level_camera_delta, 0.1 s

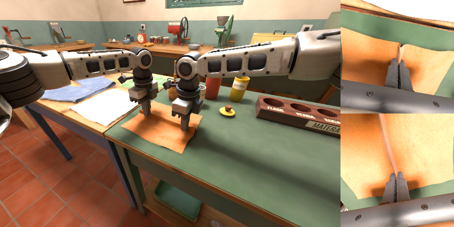R 52 298 338, 0 100 0, 50 0 86, 2. L -95 298 424, 0 100 0, 50 1 87, 2. Base. Head 3 36. Camera 1114, 0 58 81, 100 0 0

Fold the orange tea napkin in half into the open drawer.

R500481501500500500499 L500480500500500500498
